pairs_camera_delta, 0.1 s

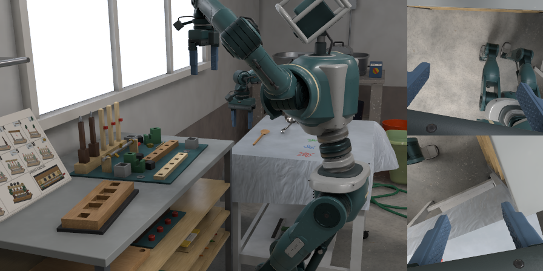R 168 -46 2115, 2 97 26, -85 -12 52, 66. L 3 -209 1505, 2 97 26, 52 -23 82, 110. Base. Camera 613, -2 -97 -26

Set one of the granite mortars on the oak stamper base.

R: position x=-3 y=+2 z=+1 rotation rx=+0.0 ry=+0.0 rz=-0.2 | L: position x=-5 y=+2 z=+1 rotation rx=+0.0 ry=+0.1 rz=-0.3 | base forward=+42 left=+9 turn_left=+3.4
